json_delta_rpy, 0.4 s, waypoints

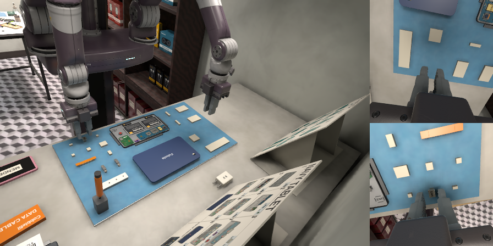R 317 -190 50, 0 0 -100, -2 -100 0, 24. L 514 201 135, 0 0 -100, -100 1 0, 14. Base. Camera 932 -361 578, -55 58 -60, 64 75 14

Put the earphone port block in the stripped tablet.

{"right": {"position": {"x": -0.1, "y": -0.3, "z": -18.8}, "rotation": {"roll": 0.0, "pitch": -0.2, "yaw": 0.3}}, "left": {"position": {"x": 0.0, "y": -0.3, "z": -0.2}}, "base": {"forward": 0.0, "left": -0.1, "turn_left": 0.0}}
